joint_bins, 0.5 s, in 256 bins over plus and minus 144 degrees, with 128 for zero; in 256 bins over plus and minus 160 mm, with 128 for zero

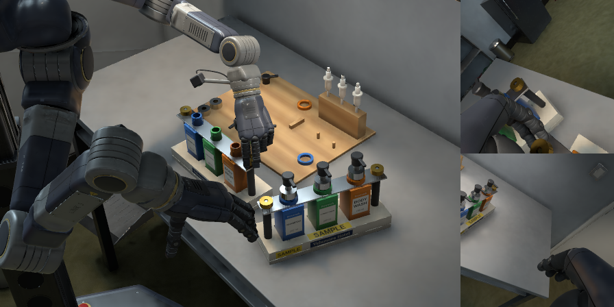R joints 107 57 -40 99 81 -108 -35, 271 -522 384, 0 0 -100, 98 20 0, 96, tips 15 -12 123, 21 106 124, 4 106 125, -13 107 122, -28 104 102. L joints 21 53 -88 80 75 -55 -39, 420 -65 143, 0 1 -100, 1 100 1, 20, tips 14 -29 124, 24 -64 126, 6 -64 125, -10 -42 57, -22 -41 52. Torso joints 704. Base. Camera 212 -1287 1160, 10 77 -63, 98 -19 -7

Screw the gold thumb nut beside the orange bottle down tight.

128 128 128 128 128 128 128 255 128 128 128 128 128 128 128 128 128 128 128 128 128 128 128 111 136 133 104 148 106 80 61 127 144 132 129 117 131 128 119 131 128 128 128 128 128 128 128 128 128 128
